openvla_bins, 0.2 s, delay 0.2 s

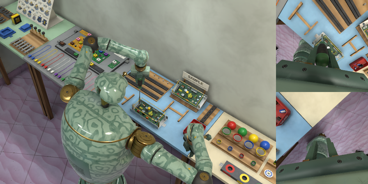R 286 334 1698, -1 66 75, 39 70 -61, 28. L 12 -63 1912, -2 67 75, 99 10 -7, 29. Base. Camera 1602, 2 -67 -75

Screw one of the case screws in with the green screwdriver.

128 128 128 128 128 128 66 127 127 129 126 191 195 44 128 128 128
